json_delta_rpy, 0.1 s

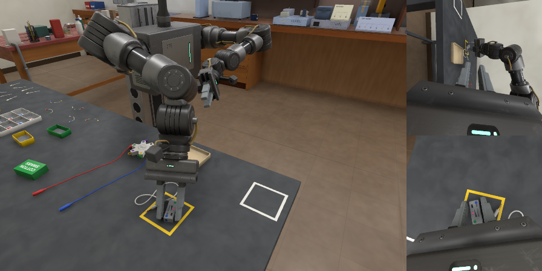R 636 -623 17, 28 -51 -82, -87 -49 0, 30. L 488 -278 122, 46 -87 -18, -16 -29 94, 20. Camera 900 -854 440, -50 68 -54, 81 59 0

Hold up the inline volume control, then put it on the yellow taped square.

{"right": {"position": {"x": -0.1, "y": 0.1, "z": 10.0}}}
